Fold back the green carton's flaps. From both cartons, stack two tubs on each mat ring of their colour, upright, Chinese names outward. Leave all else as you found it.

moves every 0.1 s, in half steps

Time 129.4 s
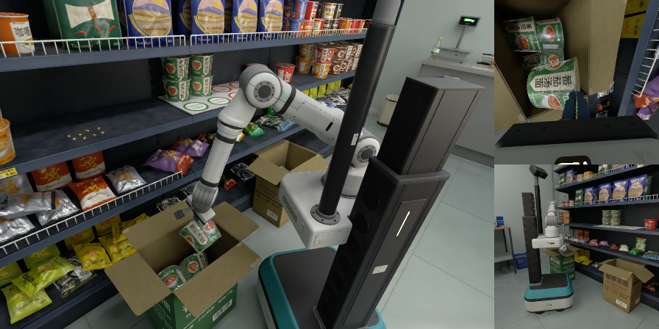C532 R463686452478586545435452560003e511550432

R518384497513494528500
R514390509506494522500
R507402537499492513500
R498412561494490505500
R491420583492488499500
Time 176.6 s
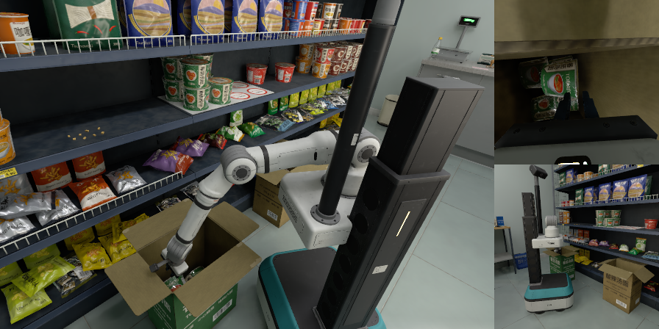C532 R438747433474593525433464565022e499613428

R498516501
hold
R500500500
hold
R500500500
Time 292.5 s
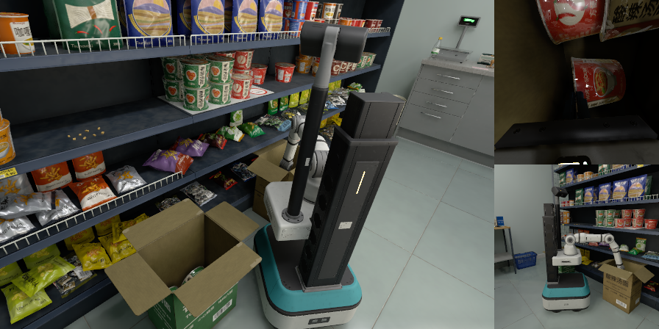C532 R568785638471596504569524432004e586644599

R518404494515500511500
R513394498510500507500
R507386500508500504500
R506380501
R504376502503502500500
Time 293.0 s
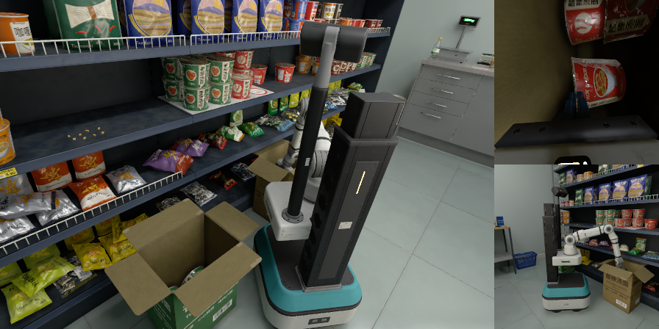C532 R571758637466593514567534434004e591617595

R504374502503502500500
R504374502504500502500
R504374502504500502500
R504374502
R504374502503500500500
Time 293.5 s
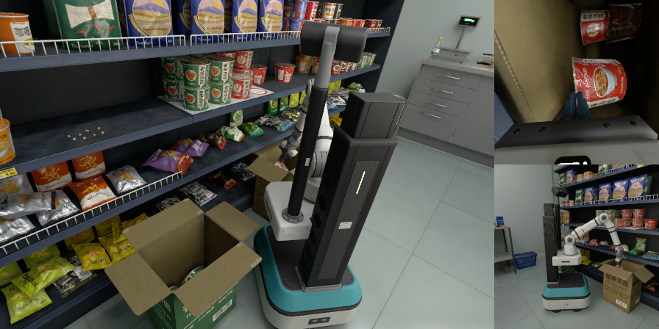C532 R572725638465592517566537435004e592590582

R506374501504502502500
R506374501507502502500
R506374495509502506500
R511374492514502509500
R514374485521502515500
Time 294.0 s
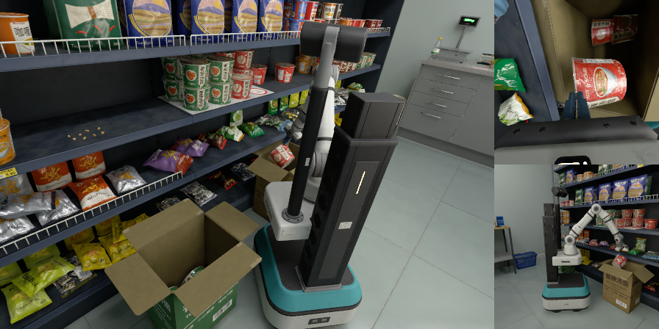C532 R574692637462589524563544437004e593569562

R514372482524502520500
R509370481523504518500
R500370480521504515500
R486372478516504508500
R476374478511504505500
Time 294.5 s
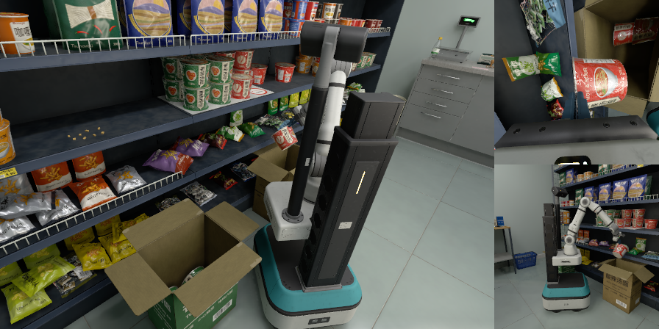C532 R575659631452577542554564445004e595554536

R466374478507506502500
R462374475504508502500
R460374475503510500500
R459374478504510499500
R459372481506508501500
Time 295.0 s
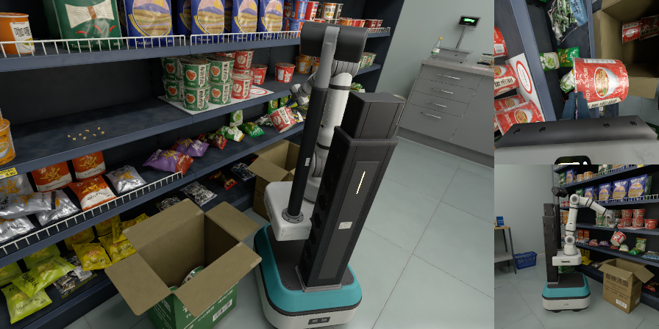C532 R565626625455575548550566444004e591548511

R456372480507506502500
R455372483508506504500
R454374484506504505500
R451374487506502505500
R447374492508500507500
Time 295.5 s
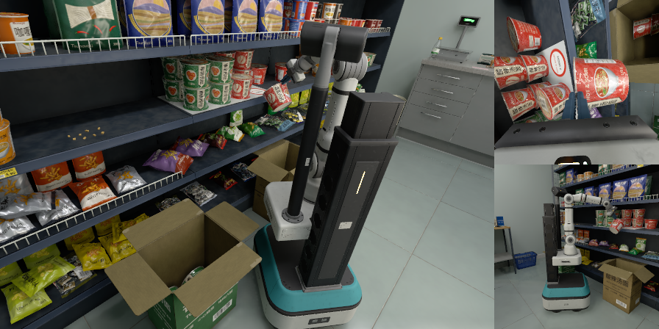C532 R554593620455571554546570445004e591547497

R441376494508498507500
R439380498506496505500
R431384501505492504500
R428390503505488504500
R431408503504488505500
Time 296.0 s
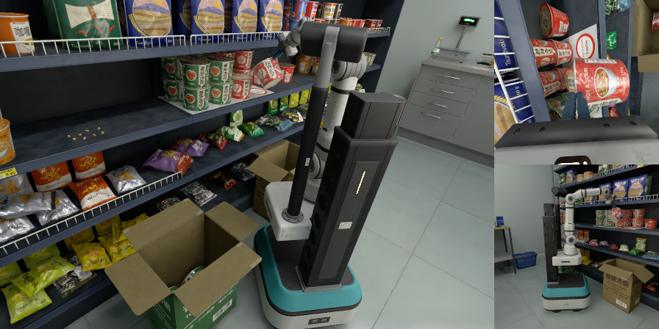C532 R537563620450567555546574451003e590547501

R441430504504490505500
R461456504502492503500
R480476503501494502500
R492490499
hold
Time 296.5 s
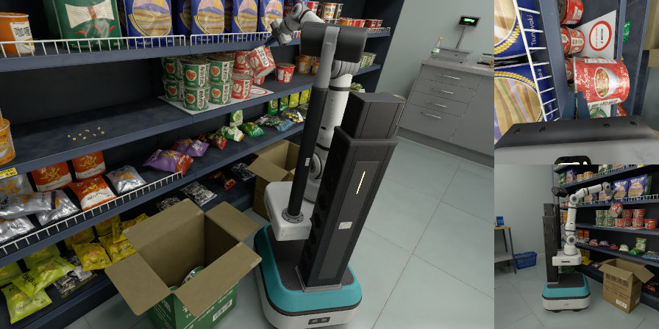C532 R528552620446566552547575454003e588548508

R500498500
hold
R498498501
R491502504505500504500
R478508511509500509500
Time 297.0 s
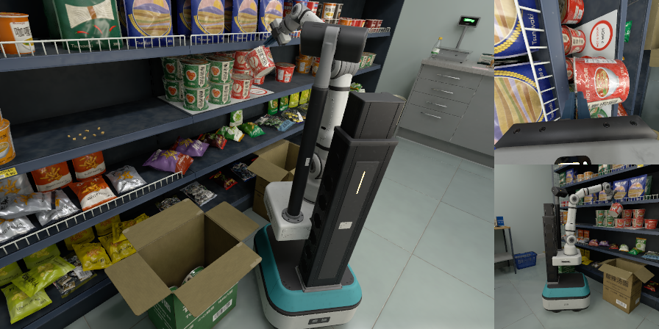C532 R527552621445565553547576455003e588548508

R465516516513500515500
R460520519519500519500
R469522518517500517500
R483522515511500512500
R494520509505500506500
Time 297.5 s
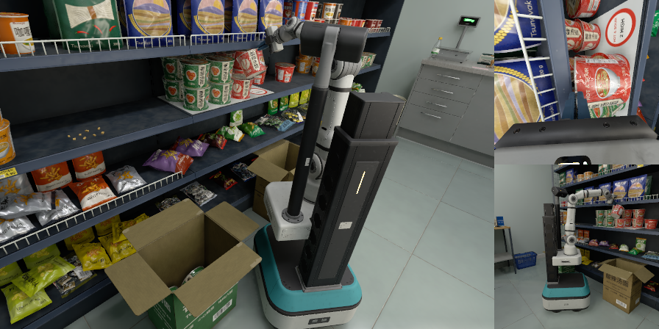C532 R519558625438550560536587465003e588547505

R498518501504500505500
R506516491509500509500
R513520483512500513500
R521524477516498518500
R526530474517498520500
